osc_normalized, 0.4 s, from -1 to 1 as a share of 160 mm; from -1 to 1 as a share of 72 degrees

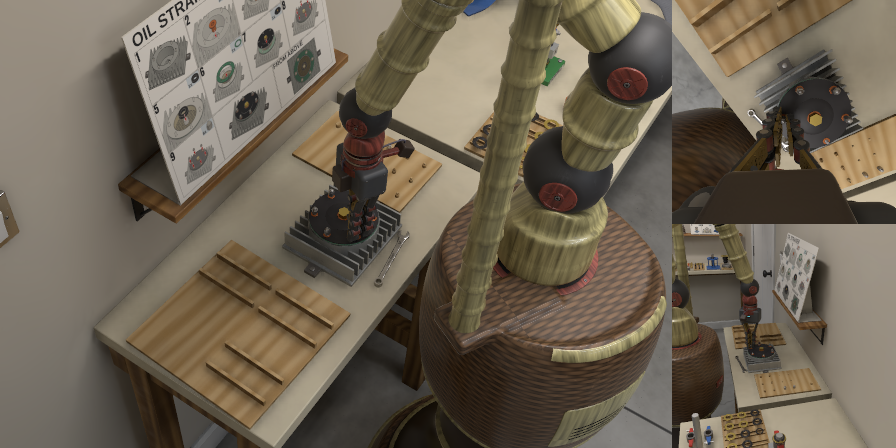R 277 204 89, 0 0 -100, 100 0 0, 6. Camera -601 755 1329, 56 -32 -77, -47 -88 3

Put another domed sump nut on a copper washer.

[-0.007, -0.007, -0.007, 0.000, 0.000, 0.000, 1.00]
